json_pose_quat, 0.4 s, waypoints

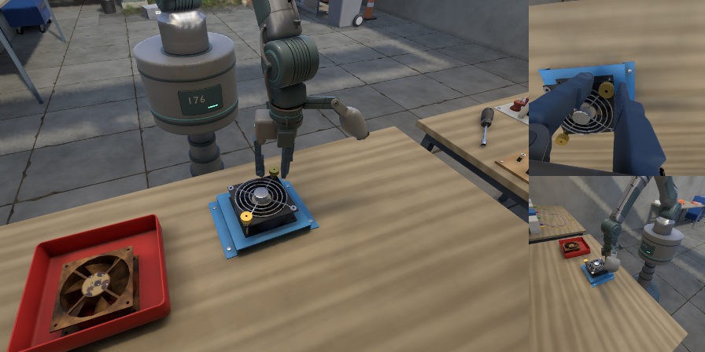R 612 78 80, -1 -1 -100, 39 92 -1, 38. Camera 1027 -149 503, -67 30 -68, 40 92 1
{"arm": {"position": [0.612, 0.078, 0.080], "rotation": [0.003, -0.197, -0.980, 0.004], "gripper": 0.038}}

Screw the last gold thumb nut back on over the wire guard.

{"arm": {"position": [0.598, 0.077, 0.080], "rotation": [0.003, 0.255, -0.967, 0.003]}}
